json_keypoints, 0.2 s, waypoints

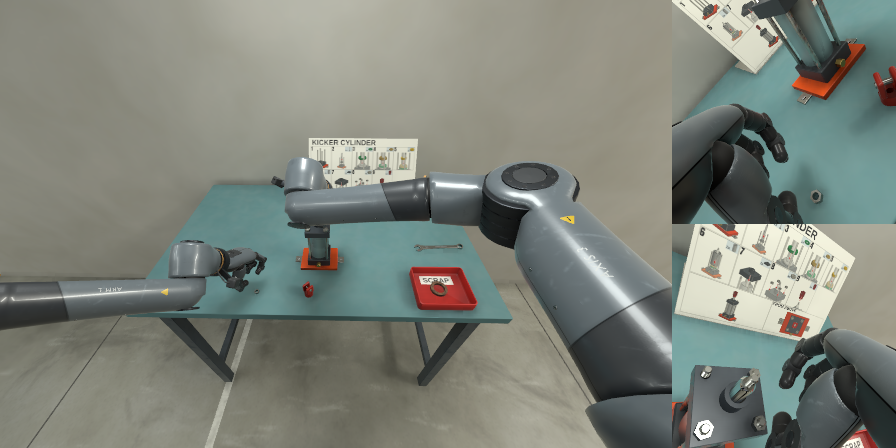R 644 16 193, 0 0 -100, 81 -59 0, 12, tips 17 27 107, 26 66 109, 6 44 74, -13 40 67. L 539 242 65, 0 0 -100, -93 36 0, 16, tips 17 -24 108, 26 -69 109, 6 -44 75, -13 -40 67. Base. Head 0 42. Camera 134 0 640, 74 0 -67, 0 -100 0
{"right": {"points": [643.8, 16.3, 313.5, 631.2, 25.5, 193.4, 657.2, 6.8, 193.5], "thumb": [17.3, 26.7, 107.4], "index": [25.7, 66.4, 109.1], "middle": [5.6, 44.0, 74.5], "ring": [-13.1, 39.9, 66.5]}, "left": {"points": [539.9, 241.6, 185.4, 522.7, 248.2, 65.5, 556.2, 235.2, 65.4], "thumb": [17.4, -23.7, 107.5], "index": [26.0, -68.7, 108.8], "middle": [5.6, -43.5, 75.2], "ring": [-13.1, -40.0, 66.6]}, "base": [0.0, 0.0, 0.000], "head": [0.001, 0.733]}

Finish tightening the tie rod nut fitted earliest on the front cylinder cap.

{"right": {"points": [653.1, 11.8, 316.1, 638.3, 18.3, 196.1, 668.5, 6.1, 196.1], "thumb": [17.4, 26.6, 107.4], "index": [25.8, 66.9, 109.1], "middle": [5.6, 43.7, 73.8], "ring": [-13.3, 40.0, 65.9]}, "left": {"points": [540.0, 241.8, 185.3, 522.8, 248.4, 65.4, 556.3, 235.4, 65.3], "thumb": [17.9, -23.5, 107.5], "index": [25.8, -68.7, 108.5], "middle": [5.6, -43.5, 74.9], "ring": [-13.1, -40.0, 66.7]}, "head": [0.002, 0.733]}
